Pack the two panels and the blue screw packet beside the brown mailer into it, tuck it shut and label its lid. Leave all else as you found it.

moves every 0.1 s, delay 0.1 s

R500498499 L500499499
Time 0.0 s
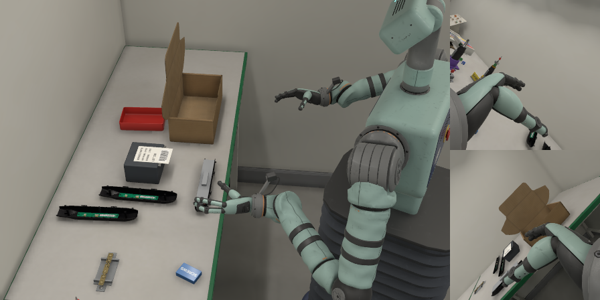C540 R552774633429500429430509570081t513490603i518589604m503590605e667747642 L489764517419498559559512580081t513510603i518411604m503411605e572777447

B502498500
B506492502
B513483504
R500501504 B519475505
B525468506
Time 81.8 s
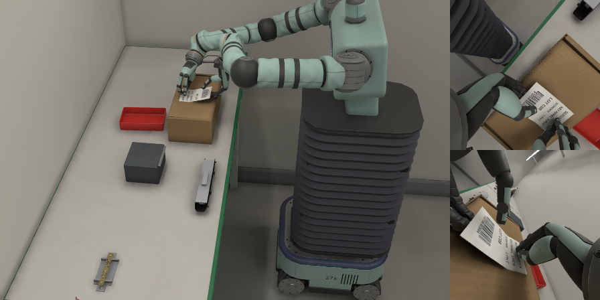C540 R462792675481591462457458420000t512537602i519542605m503541604e541767748 L483788672420559509441419507021t513477604i517441605m504446605e515726603

Li500504501
Rt501506498i498494498 Li500506502m499499500
hold
L502498499m500501500
R503501500 L508497498m500501500
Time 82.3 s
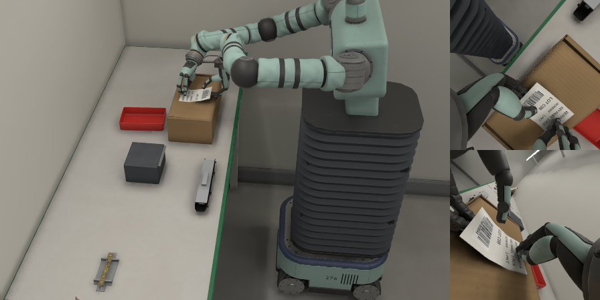C540 R462792675480591462457458420000t512538602i519542605m503541604e541767748 L484787672420559509441419507021t513478604i518444605m503444605e515726603

R507502499i498493497 L516495497
R512502499t502507499 L520493496
R515502498 L520491492
R516502498 L514487481
R517502498 L507483471
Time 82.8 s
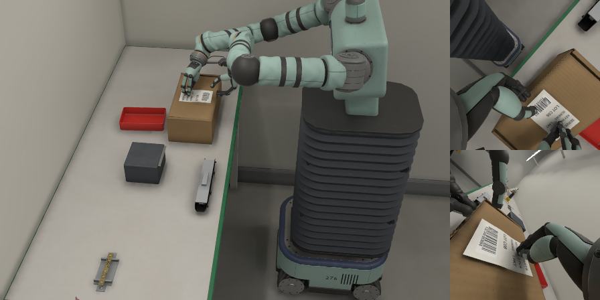C540 R467792674480590462457457420000t511540603i518542605m503542605e543769750 L492784669420559509441419507021t513478604i518445605m503444605e515722601

R516502498t503505498 L497480463500500500500
R516502498 L489479459
R517502498 L486478457
R517503498m501495498 L485477458
R516503498 L485477458
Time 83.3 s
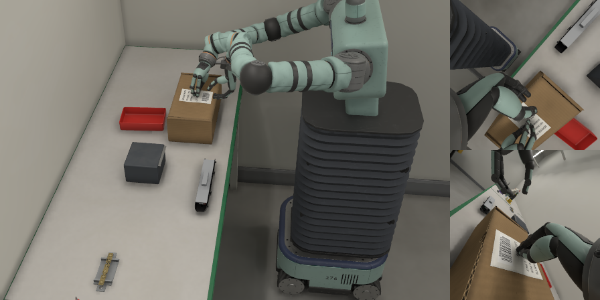C540 R475792673480590462457457420000t511540602i518543606m503543605e547771755 L488774648420559510442419507021t513478604i518445605m503445605e521716581

R516502499 L485477459
R516502499 L485478460
R515502499 L486479463
R510502499 L489483471
L493488480
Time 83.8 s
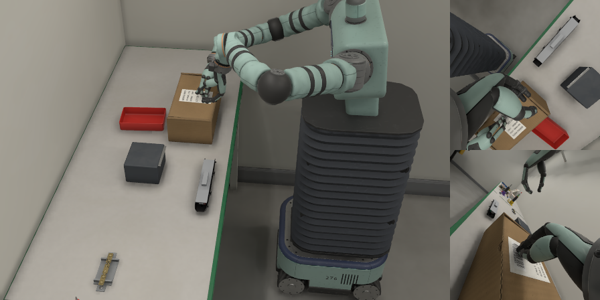C540 R482792672480590462457457420000t511539603i518543606m504543605e550773759 L480762626420559510441419507021t513478604i518445605m503445605e532711563

L496494490
hold
hold
hold
hold
hold
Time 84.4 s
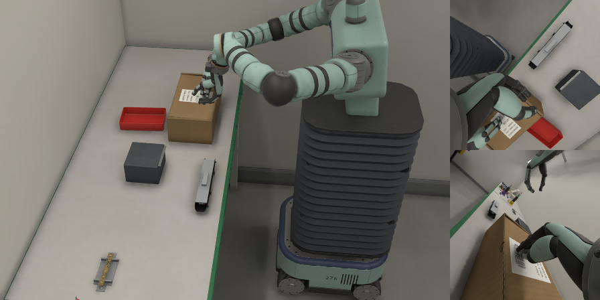C540 R482792672480590462457457420000t511539603i518543606m504543605e550773759 L478760622420559509442419507021t513478604i518445605m503445605e535711560

L501498501
L501498502
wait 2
L501499500
R502500501t503505498m500496498 Lt500503500i500496500m500496500
R501490501t502494502i500503501m500506502 Lt500508500i500491500m500491500
R502478501500501500500t501473504i501525503m500522503 Lt500514500i500486500m500486500
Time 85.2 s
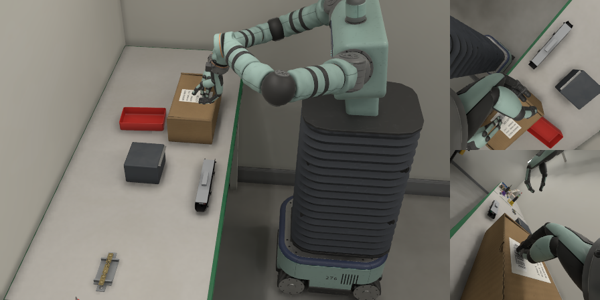C540 R482792672480590462457457420000t511539603i518543606m504543605e550773759 L478760623420559509442419507022t513478604i518444605m503444605e535711560

R506467503498506502500t501459502i501534501m499537501 Lt500517500i500484500m500483500
R511461505497511503500t501464500i500533498m500529499 Lt500518500i500483500m500482500
R514465506496514503500m500517498 Lt500514500i500486500m500486500
R515470507495516504500i499512497m501509498
R514474506495516504500t500497499i500507498 Lt500504500
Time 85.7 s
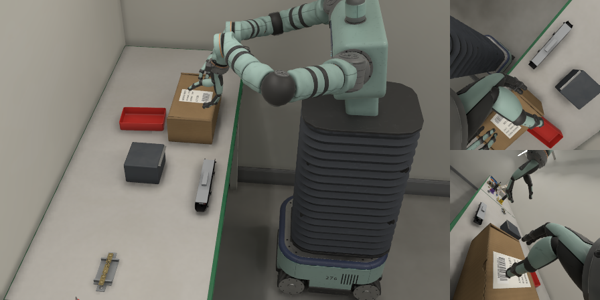C540 R486776674471588463448453429066t513499605i518576608m503578607e551769764 L478760623420559509442419507068t513501605i518420606m503420606e535711560

R513476505496515504500i500505498m500503499
R511481504497512503500i500504498
R508486504497508502500i500504498
R504492502498504501500i500504498
hold
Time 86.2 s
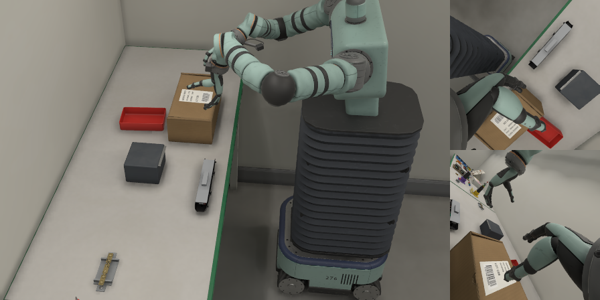C540 R491765677457583465435445447073t513496605i517579607m503583605e555775763 L478760622420559509442419507075t513505605i518417605m503417605e535711560

R501499500
hold
hold
hold
hold
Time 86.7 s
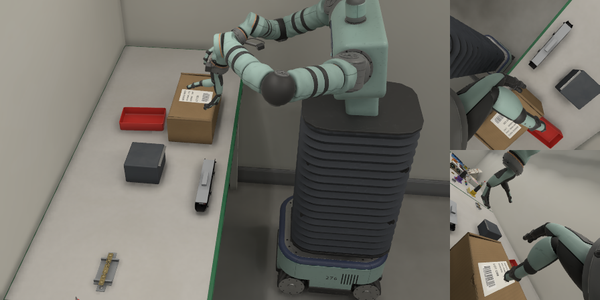C540 R491765677456583465435444448073t513496604i517579607m503583605e555775763 L478760623420559509442419507075t513505605i518417605m503417605e535711560

hold
hold
hold
hold
hold
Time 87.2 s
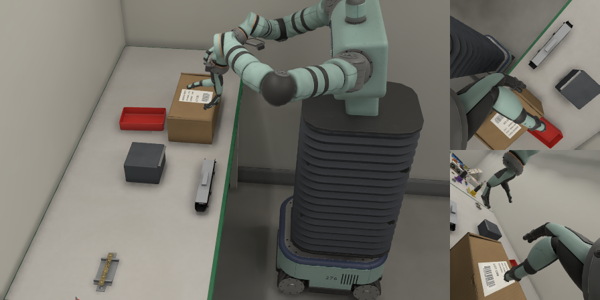C540 R491765677457583465435444448073t513496604i517579607m503583605e555775763 L478760623420559509442419507075t513505605i518417605m503417605e535711560

done
